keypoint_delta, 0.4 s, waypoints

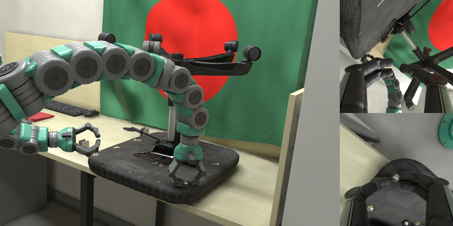R 89 524 1115, 0 100 0, -99 0 -16, 13, tips 0 -16 129, 12 14 130, -12 14 131. L -223 439 1271, 98 -1 22, -16 -70 70, 11, tips 0 15 130, 12 -13 131, -12 -14 131. Camera 591, 2 25 97, 100 -7 0

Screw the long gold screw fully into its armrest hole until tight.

R500501499495500503505500498t500503500i500498500m500497500 L500500500500503497499497504t500500500i500500500m500500500
